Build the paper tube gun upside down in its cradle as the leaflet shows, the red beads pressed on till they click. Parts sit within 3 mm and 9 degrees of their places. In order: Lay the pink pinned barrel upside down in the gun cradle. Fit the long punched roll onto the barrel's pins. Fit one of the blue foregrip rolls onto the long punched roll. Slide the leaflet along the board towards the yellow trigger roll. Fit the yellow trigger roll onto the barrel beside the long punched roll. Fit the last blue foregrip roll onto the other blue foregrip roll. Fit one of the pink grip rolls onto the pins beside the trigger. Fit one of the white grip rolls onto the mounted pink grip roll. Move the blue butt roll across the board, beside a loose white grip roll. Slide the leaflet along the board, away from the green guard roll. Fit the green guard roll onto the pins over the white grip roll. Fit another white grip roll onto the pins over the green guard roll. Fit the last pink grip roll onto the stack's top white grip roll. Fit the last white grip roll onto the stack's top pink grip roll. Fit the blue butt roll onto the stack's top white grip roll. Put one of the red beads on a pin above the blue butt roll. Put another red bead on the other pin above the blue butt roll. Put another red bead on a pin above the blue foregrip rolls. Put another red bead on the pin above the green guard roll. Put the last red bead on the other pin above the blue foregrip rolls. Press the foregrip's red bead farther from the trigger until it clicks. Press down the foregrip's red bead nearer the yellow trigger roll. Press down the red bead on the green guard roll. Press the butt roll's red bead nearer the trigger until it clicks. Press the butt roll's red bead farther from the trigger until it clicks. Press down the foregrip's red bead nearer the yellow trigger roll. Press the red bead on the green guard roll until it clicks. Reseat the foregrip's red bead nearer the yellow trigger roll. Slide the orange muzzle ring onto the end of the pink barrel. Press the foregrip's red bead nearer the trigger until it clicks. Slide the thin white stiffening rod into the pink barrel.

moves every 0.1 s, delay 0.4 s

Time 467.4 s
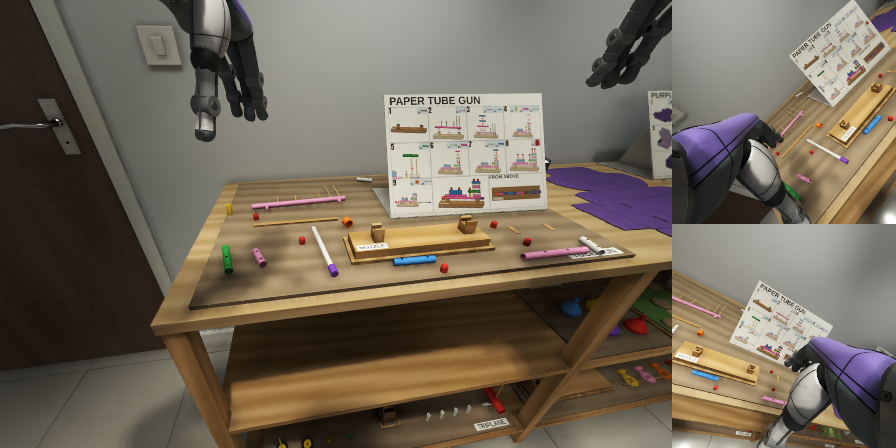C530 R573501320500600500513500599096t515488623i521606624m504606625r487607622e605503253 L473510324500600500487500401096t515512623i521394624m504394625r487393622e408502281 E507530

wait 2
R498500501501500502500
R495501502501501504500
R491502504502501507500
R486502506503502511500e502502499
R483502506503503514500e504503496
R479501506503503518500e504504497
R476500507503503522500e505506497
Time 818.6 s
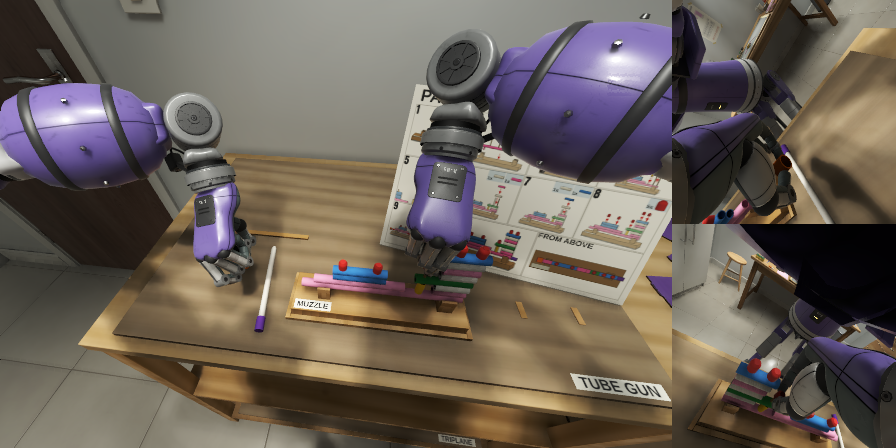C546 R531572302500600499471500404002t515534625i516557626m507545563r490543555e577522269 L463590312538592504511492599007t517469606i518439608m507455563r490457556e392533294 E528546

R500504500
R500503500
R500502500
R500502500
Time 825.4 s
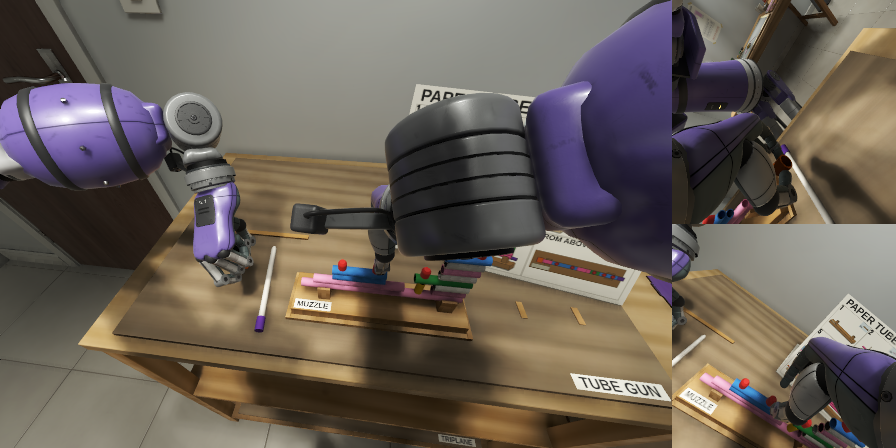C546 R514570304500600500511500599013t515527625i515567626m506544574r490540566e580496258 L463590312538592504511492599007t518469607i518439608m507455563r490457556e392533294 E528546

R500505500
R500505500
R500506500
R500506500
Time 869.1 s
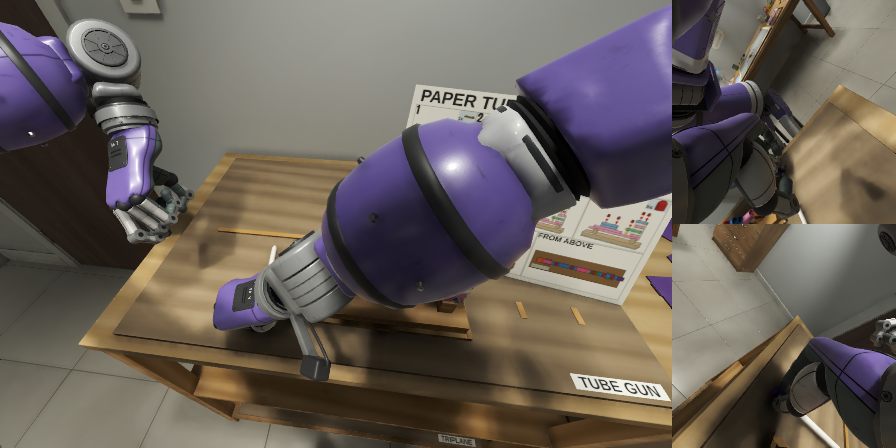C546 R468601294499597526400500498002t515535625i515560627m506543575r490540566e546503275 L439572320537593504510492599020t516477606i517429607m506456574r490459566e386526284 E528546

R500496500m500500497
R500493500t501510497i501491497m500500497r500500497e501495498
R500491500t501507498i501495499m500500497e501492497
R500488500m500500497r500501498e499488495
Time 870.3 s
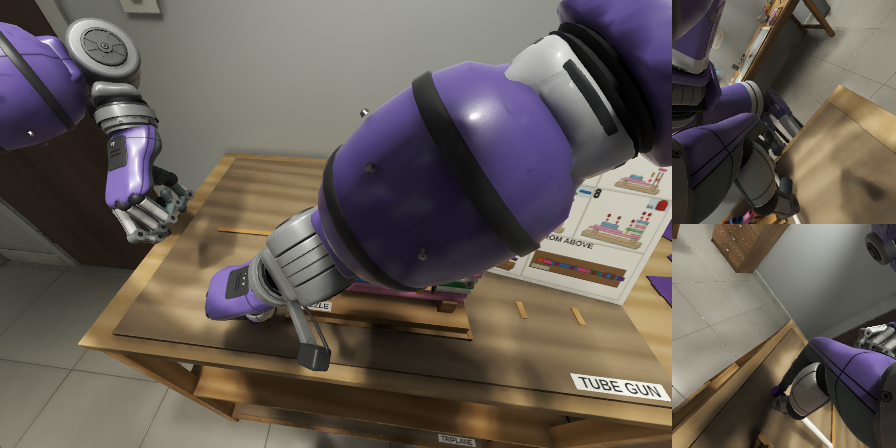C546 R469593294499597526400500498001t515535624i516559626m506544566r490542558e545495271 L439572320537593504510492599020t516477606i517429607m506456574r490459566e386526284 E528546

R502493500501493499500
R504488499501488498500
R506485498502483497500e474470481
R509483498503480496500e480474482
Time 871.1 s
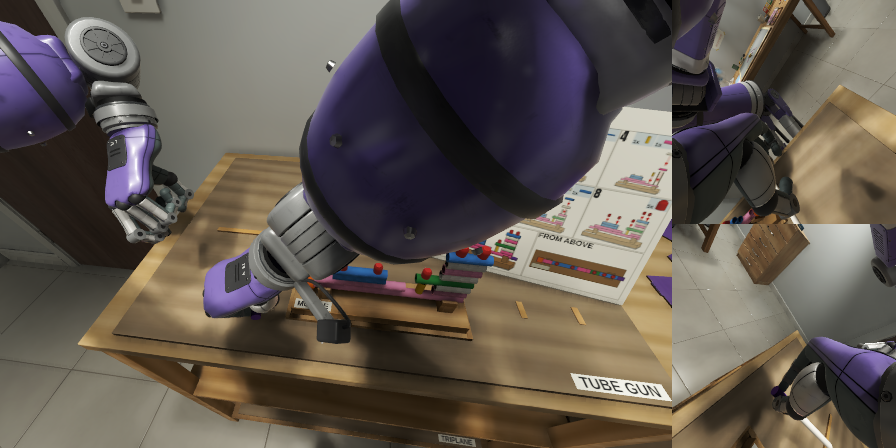C546 R470588293497596528402504478002t515535624i516559626m506544566r490542558e536484265 L439572320537593504510492599020t516477606i517429607m506456574r490459566e386526284 E528546

R523492496504480496500e518496496
R526493495505479495500e522497497
R529495495505480495500t502508498i501493498r500500499e526498497
R534496495505480496500t502509497i501491497m500501499r500501499e531500496
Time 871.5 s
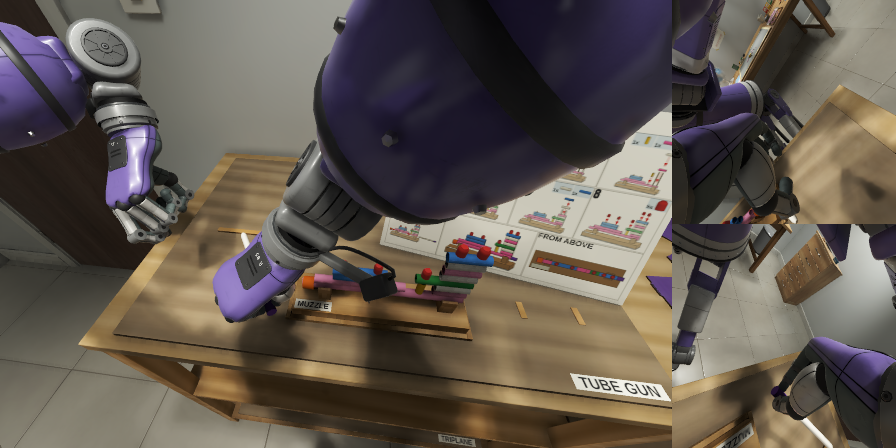C546 R477582292495595532413512451001t515535624i516559626m506544566r490542558e536479261 L439572320537593504510492599020t516477606i517429607m506456574r490459566e386526284 E528546

R540497495505480497500t501511497i501490497m500501498r500501498e537502495
R545498496505481497500t501512496i502489496m500501498e543505493
R548500496505483497500t501513496i502488496m500500498e548509491 L500500500
R549502496504485498500i502487495r500500499e551514489
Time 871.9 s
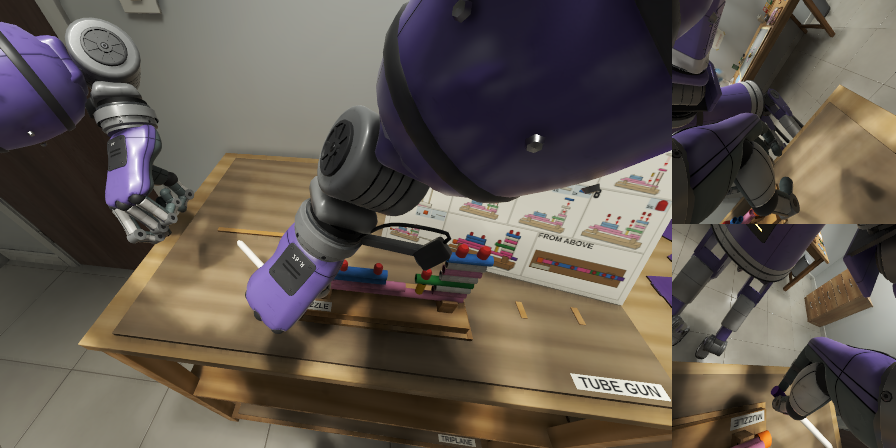C546 R488580290491593536432521430001t516535624i516559626m506544566r490542558e545477259 L439572320537593504510492599020t516477606i517429607m506456574r490459566e386526284 E528546

R549502496504486498500e553518486
R549502495503487498500e553523484
R549502496503488498500t501514496i502488496e553527480
R549503496502490499500e549530477
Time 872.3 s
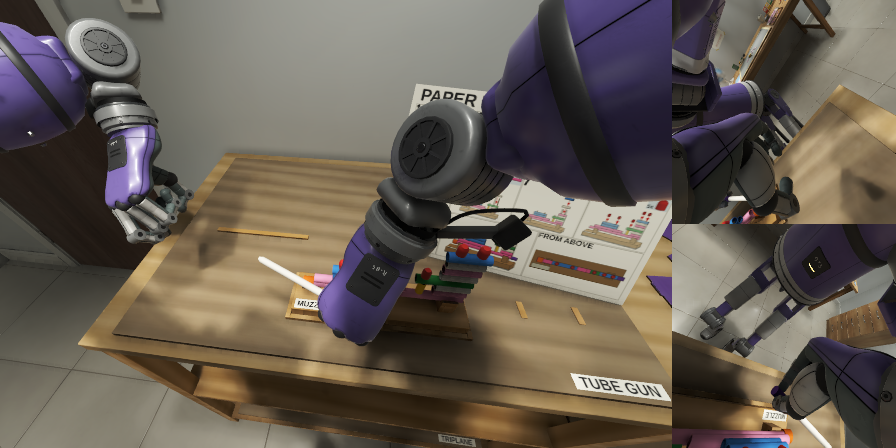C546 R506579288484590540453528416001t516536624i516559625m507545563r490543557e562479257 L439572320537593504510492599020t516477606i517429607m506456574r490459566e386526284 E528546

R549504496502491499500e546533474
R549504496502493499500e542533471
R548504497501495499500e532525472
R548505497500496500500
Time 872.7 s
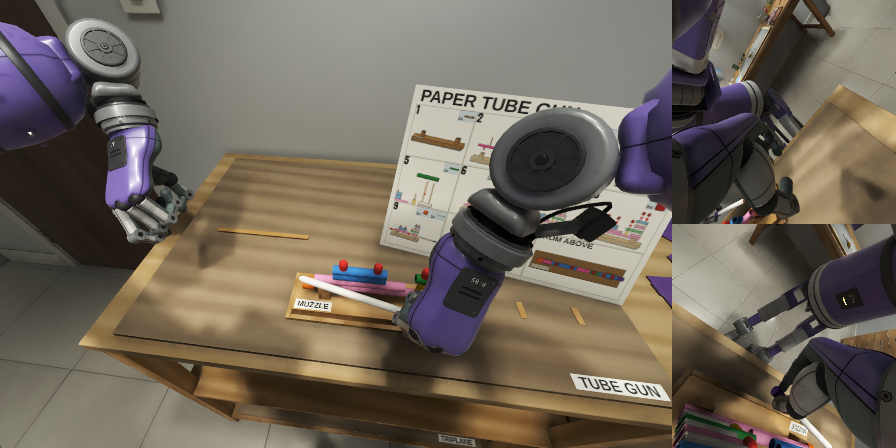C546 R526580287478589541469533411001t515536624i516558625m507545563r490543556e585488250 L439572320537593504510492599020t516477606i517429607m506456574r490459566e385526284 E528546

R548504497500497500500
R548504496500497500500e518515473
R548504496500497499500e516517475
R548505496500496499500
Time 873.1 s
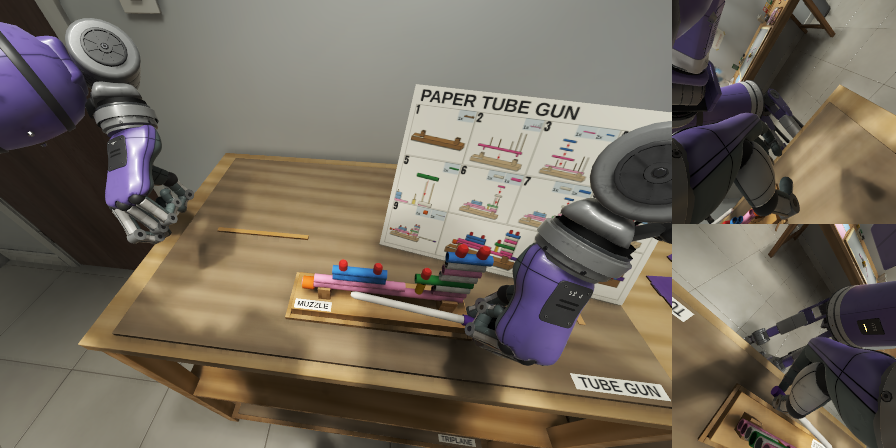C546 R546581286475588540478535409001t515536625i516559625m507545563r490543556e602501239 L439572320537593504510492599020t516477606i517429607m506456574r490459566e385526284 E528546

R547504497501496499500
R547505499501497500500
R547507502500497500500
R540509509500497500500
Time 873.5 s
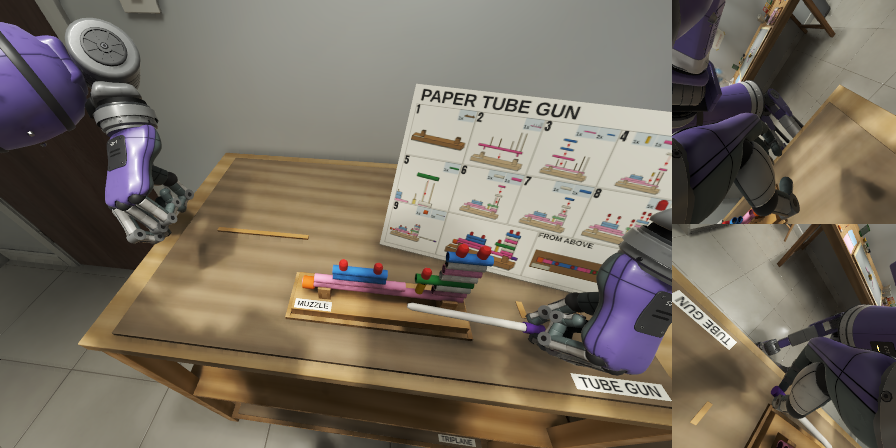C546 R567583284473588539482536408001t515536625i516559625m507545563r490543556e609508227 L439572320537593504510492599020t516477606i517429607m506456574r490459566e385526284 E528546

R528512520500498500500
R514512526501499500500
R500510524
R495506516
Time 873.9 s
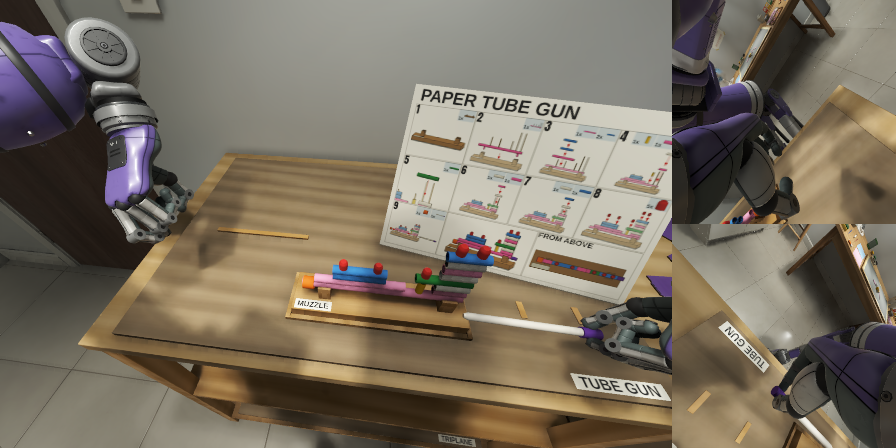C546 R586585284470587538487536408001t515536625i516559625m507545563r490543556e613512221 L439572320537593504510492599020t516477606i517429607m506456574r490459566e385526284 E528546

R496503508
Re499498501
hold
hold
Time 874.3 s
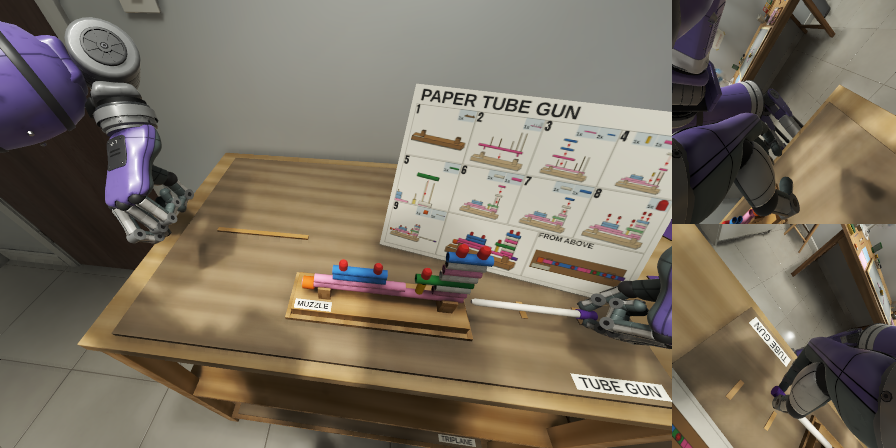C546 R590590293469587538488536408001t515536625i516559625m507545563r490543556e611516228 L439572320537593504510492599020t516477606i517429607m506456574r490459566e385526284 E528546

hold
R499500499
R498500498
R497499499
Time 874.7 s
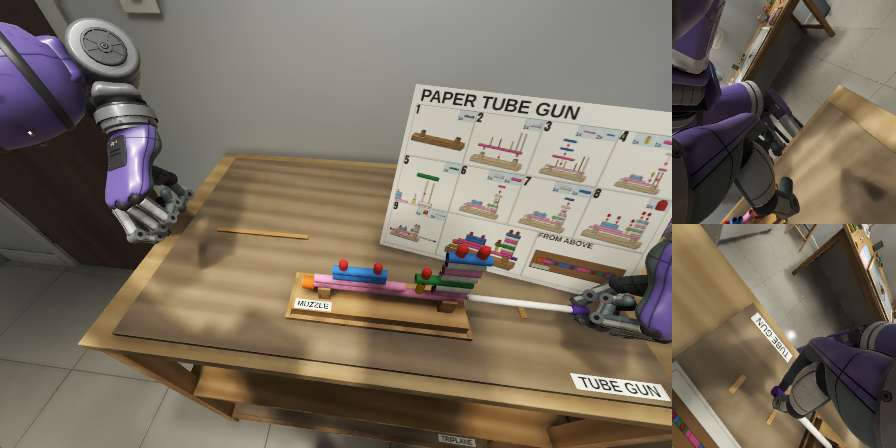C546 R590590294470587539488537408001t515536625i516559625m507545563r490543556e610516230 L439572320537593504510492599020t516477606i517429607m506456574r490459566e386526284 E528546

R497499500
R497500500
R497500500
R497500500
R497500500
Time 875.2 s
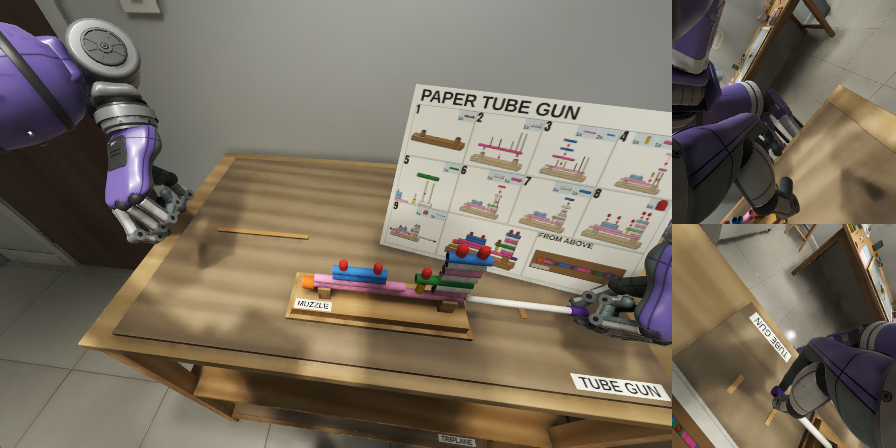C546 R589590294470587539488537408001t515536625i516559625m507545563r490543556e610516230 L439572320537593504510492599020t516477606i517429607m506456574r490459566e386526284 E528546

R497500500
R496500501
R496500501
R495500501
